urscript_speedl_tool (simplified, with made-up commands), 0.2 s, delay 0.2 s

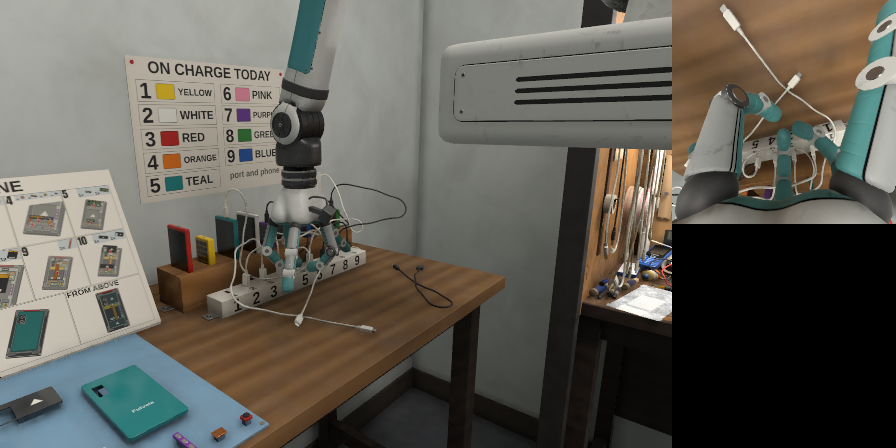R -63 261 756, 0 100 0, -91 0 41, 20, tips 0 -18 133, 113 -37 129, 10 15 133, -11 14 133, -113 -36 129. Base. Camera 354, 0 23 97, 100 1 0

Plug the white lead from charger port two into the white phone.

speedl(in_tool([0.001, 0.001, 0.120, 0.00, 0.00, -0.02]), a=5)
rq_move(222)
set_thumb([0.000, 0.000, 0.000])
set_index([0.000, 0.000, 0.000])
set_middle([0.000, 0.000, 0.000])
set_ring([0.000, 0.000, 0.000])
set_little([0.000, 0.000, 0.000])
set_base([0.000, 0.000, 0.00])
